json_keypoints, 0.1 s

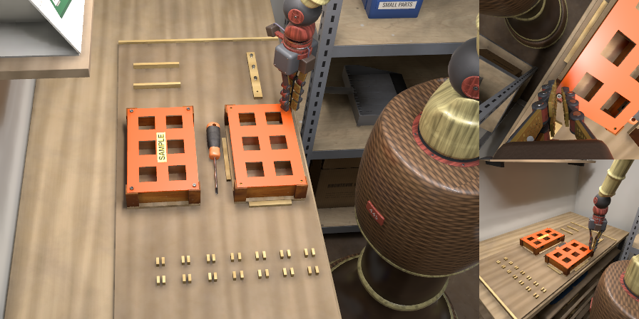R 260 -309 87, 0 0 -100, 98 22 0, 8. Base. Camera 978 623 1208, -35 -55 -75, -87 48 5
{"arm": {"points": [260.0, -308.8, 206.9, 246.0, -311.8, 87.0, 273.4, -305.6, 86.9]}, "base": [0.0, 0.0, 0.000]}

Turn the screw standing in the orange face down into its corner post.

{"arm": {"points": [262.9, -308.8, 207.3, 249.8, -304.8, 87.3, 275.2, -312.0, 87.2]}, "base": [0.2, 0.0, 0.000]}
